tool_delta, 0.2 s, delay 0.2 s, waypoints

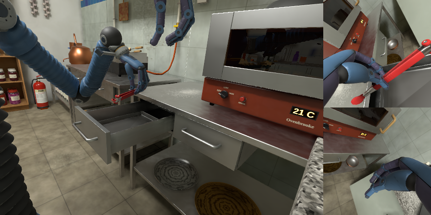R 0 -19 382, 0 100 0, 98 0 -21, 20, tips 15 25 144, 23 60 142, 6 60 142, -10 61 137. L -104 180 692, 7 100 -2, -96 7 27, 9, tips 15 -27 144, 24 -50 143, 6 -52 142, -10 -58 137. Camera 977, 2 34 94, 100 -7 0

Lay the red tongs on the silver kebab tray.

R500500500500500500499t500499499i500500500m500500500r500501500 L519514500498502500491t502479498i497511495m500508496r500500500
